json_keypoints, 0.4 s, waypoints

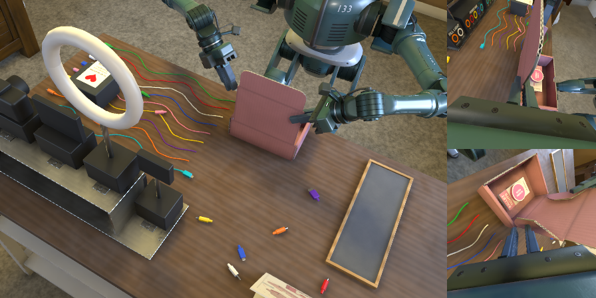R 482 -142 160, 20 62 -76, 26 71 65, 16. L 525 71 181, -2 -77 -64, -100 3 -1, 6. Base. Camera 1312 188 1007, -57 -23 -79, -44 89 6
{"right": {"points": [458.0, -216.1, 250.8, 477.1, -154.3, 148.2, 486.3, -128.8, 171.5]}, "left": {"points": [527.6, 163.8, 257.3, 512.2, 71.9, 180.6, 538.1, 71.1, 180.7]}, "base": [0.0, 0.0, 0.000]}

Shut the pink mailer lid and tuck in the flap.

{"right": {"points": [451.4, -196.5, 251.5, 470.1, -134.3, 149.0, 479.4, -108.5, 172.7]}, "left": {"points": [508.1, 163.4, 254.7, 504.9, 71.5, 176.9, 524.8, 71.1, 179.1]}, "base": [-0.1, 0.0, 0.000]}
